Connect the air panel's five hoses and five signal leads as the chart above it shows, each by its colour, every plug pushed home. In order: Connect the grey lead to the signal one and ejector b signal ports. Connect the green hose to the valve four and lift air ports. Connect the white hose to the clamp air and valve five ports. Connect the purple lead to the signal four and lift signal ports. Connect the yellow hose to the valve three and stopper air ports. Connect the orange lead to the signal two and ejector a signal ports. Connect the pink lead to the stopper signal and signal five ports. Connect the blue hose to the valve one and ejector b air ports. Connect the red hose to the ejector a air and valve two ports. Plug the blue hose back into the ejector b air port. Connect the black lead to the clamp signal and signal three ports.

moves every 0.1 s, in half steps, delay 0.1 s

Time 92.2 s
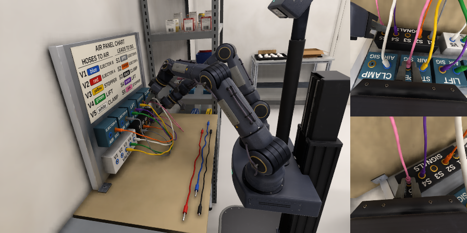C525 R459628540424564485480456412011e562542530 L454595516437577514478500402012e533549441

R473496504 L472496503
R476496504 L475496503
hold
hold
R496496500 L494496498
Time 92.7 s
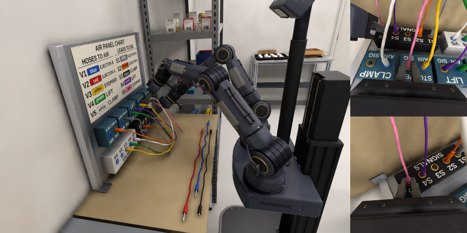C525 R457628541425565484480456412011e559543528 L452595516439578513478499402011e530552443

R504498498 L505496496
R507498497 L506496494
L505496496
hold
hold
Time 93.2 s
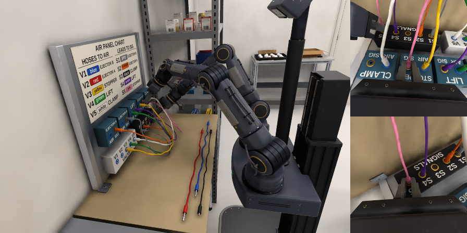C525 R457628541424564485480456412011e560542529 L452595516437576514478500402011e532550442

hold
R504498498500500500512 L505496496500500500512
hold
L505496496
hold
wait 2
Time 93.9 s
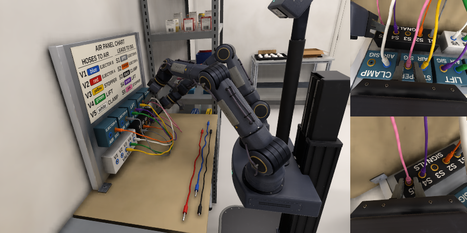C525 R458628540424564485480456412023e561542529 L453595516437576514478500403023e532550442

hold
hold
hold
R521482501500502500500 L518480495500498500500
R539468506502506501500 L535460487500494500500
R557466510506518499500 L553450470502482501500
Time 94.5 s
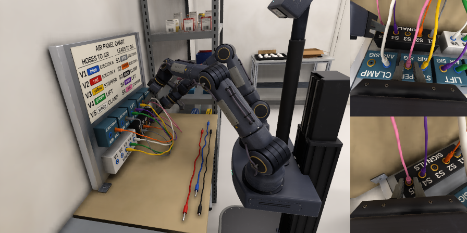C525 R459627541424564485480456413023e562541529 L453594516437577514478500402023e533549441

R568478512508530498500 L558454449501472503500
R572490513511534498500 L561466427499466502500
R574504514509534496500 L559482414500464500500
R572510510509536496500 L556494408500464500500
R574512507509536496500 L558502402499464502500
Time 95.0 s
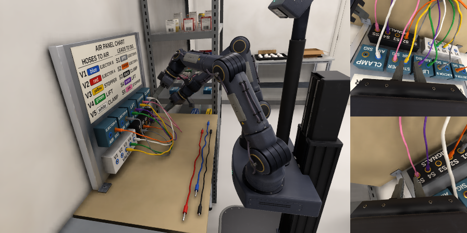C525 R476623544424565508458462417023e579534526 L468585501435576498502500400023e544540434

R573512504510536495500 L556512398499464502500
R570512502509536494500 L552518400500466500500
R568510498509536494500e521494490 L551524402500466500500
R568506494509536494500 L548528402498464499500
R566502493508536491500 L546530406497464501500
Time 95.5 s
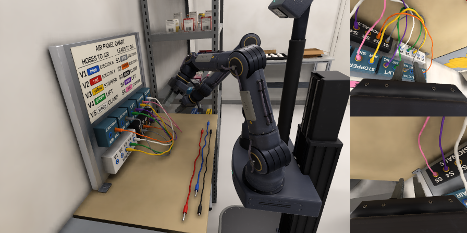C525 R495626546435566538431471433023e590533525 L482588475438575478534501406023e554533420

R567500491506538490500 L544534405499464502500
R564498489505536492500 L542536408499466502500
R562496488504536490500 L540538407497466501500
R564494486505536489500 L540542407497466501500
R560492484504536490500 L539542409499466502500
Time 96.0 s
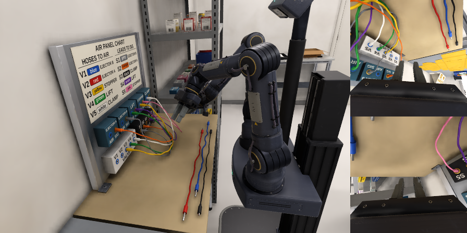C525 R512626543457568560411480459023e592532523 L493598450447574458562500421023e559531409

R558492483502536489500 L539544409499466502500
R557492482500536488500 L539544409497466501500
R556492479499536490500 L539548409497466501500
R552492478499536490500 L539548413497468501500
R544496479499536490500 L537552419497468501500
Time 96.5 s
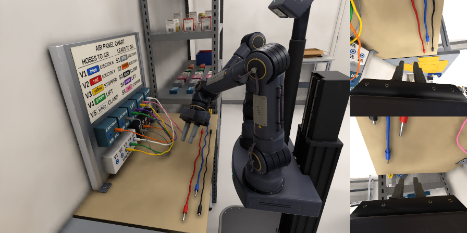C525 R530624538488570571401490492023e591531519 L503611424463572442585500447023e561531399

R538502481498534489500 L532554428499468502500
R529510488498530492500 L525552442499470502500
R521516492497526493500 L517546459498476499500
R513520499499522494500 L509538475498482499500
R506518502499516494500 L506530487500486500500
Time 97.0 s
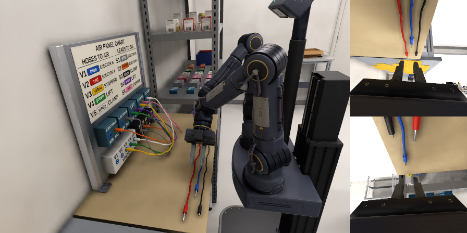C525 R537626535511571570402498518023e585531513 L509624409477571433595500468023e559532401

R503510502 L503516495500492500500
R503502499
hold
hold
hold
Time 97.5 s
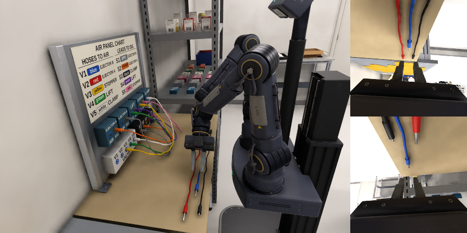C525 R538628535518571568403500525023e581532510 L510628407482571432597500474023e556532404

hold
L502500501
R502500501
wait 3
R506516506 L499516494500498500500
R507534512500498500500e481502481 L496534491500494500500
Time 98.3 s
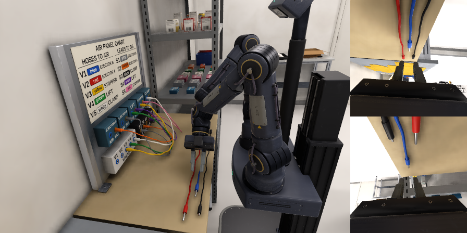C525 R538629535518571568403500525023e580532510 L510628407482571432597500474023e556532406

R504544512500496500500 L495546490500494500500
R503546507 L495548492
R504544505 L499546494500498500500
R503540502 L502540497
R503532499 L503532499
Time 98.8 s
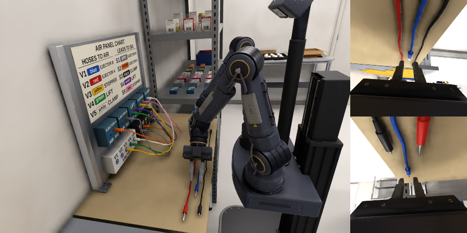C525 R539640538517571569403501523023e573534504 L508640405485570431598500478023e549534415

R503526499 L503526499502500501500
R501514498
L501504498
hold
hold
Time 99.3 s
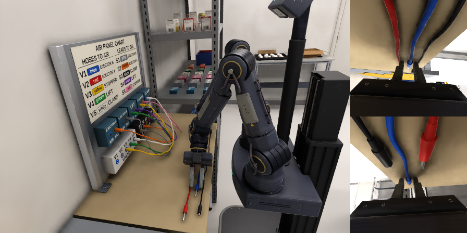C525 R539645538517571569403500523023e567536501 L508645405485571431598500478023e546536419

R502498501499500502477 L502498501500500500477
hold
hold
hold
hold
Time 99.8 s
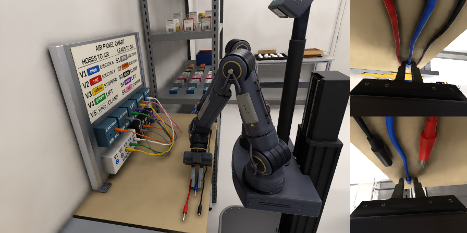C525 R539645538516571568403500523023e568535501 L508645405485571431598500478013e546536419

hold
hold
hold
R501474498502496501500 L500476500499502502500
R498446496502492501500 L498454499501508503500
R490428482500482500500 L487448501505518503500
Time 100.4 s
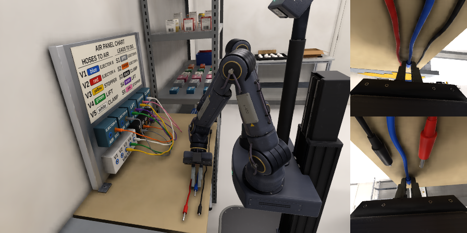C525 R538641538515571569402499521012e574533505 L508642405483571431597500477012e549534414

R476424463501472498500 L468454501510530504500
R462424445503468499500 L451462502513534501500
R453430432504466500500 L441470503514534500500
R446434425503466499500 L433476505514534500500
R445438422503466499500 L430478505516534501500
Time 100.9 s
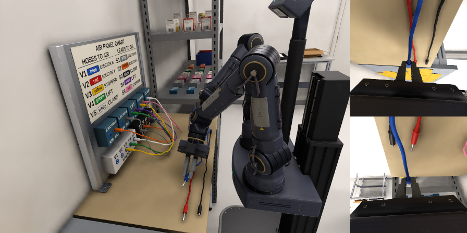C525 R531624527498570571400500498012e585531510 L499632406468576444589505455012e556532400

R445438420502466501500 L429478507514536500500
R444440417502466501500 L429480507512536500500
R443442419502466501500 L433484509512536500500
R445444420502466501500 L434486510511538502500
R443444421500466500500 L436486511508538503500
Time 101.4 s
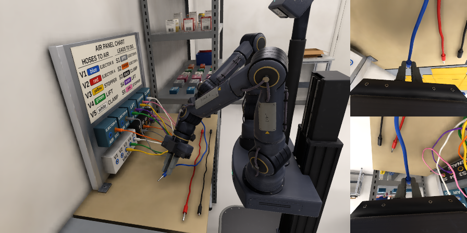C525 R515608505476569568406500467012e586531505 L479628408454582467570511429012e558533391

R440444419500464500500 L438486515508536503500
R436446419499464502500 L442490517507536504500
R436450419499466502500 L446492518506536506500
R433454419499466502500 L451492521505538508500
R430460420500466500500 L454492523505536508500
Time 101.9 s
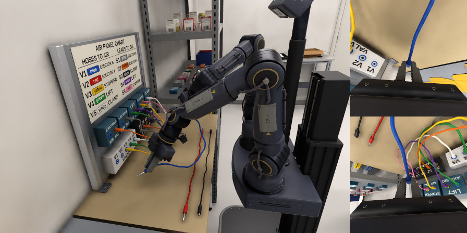C525 R498594484456569557421500439012e582532498 L463625412444582490542518411012e555534391

R426468422500464500500 L461494525505536510500
R419476422499462502500 L463496529506536513500
R414488426499462502500 L468500532506536513500
R412502434498464499500 L473502535506534513500
R407514445498464499500 L477506535506530516500
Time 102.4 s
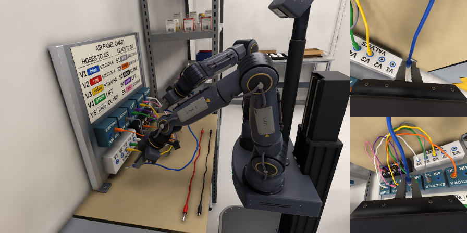C525 R477586462440570540445500417012e571536489 L451624419437576514509525404012e550536389

R406524457497464501500 L477508535508528514500
R415530474497468501500 L480510532505524510500
R427530489498474499500 L479510525505520508500
R443526500499480502500 L483508520504514505500
R462518504499486502500 L486506510503508502500
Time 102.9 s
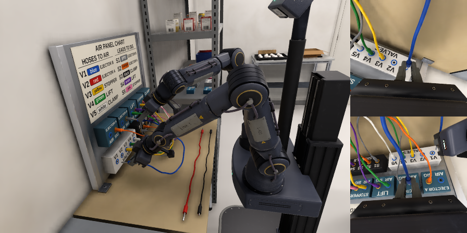C525 R453593452433571520471500404012e556543486 L445627427435568533483530406012e541542380

R483510504 L494502506502504501500
R495502504
hold
hold
hold
